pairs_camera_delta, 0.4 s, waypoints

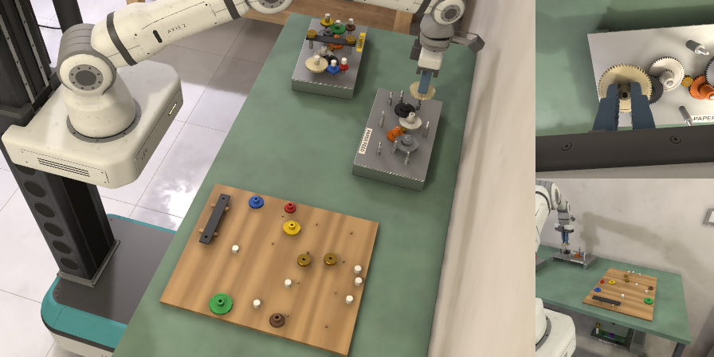R 365 -217 1405, 1 64 77, -31 73 -61, 12. Base. Camera 1893, 0 -65 -76

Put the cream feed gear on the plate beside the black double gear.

position x=+0 y=+11 z=+12 grip=-11
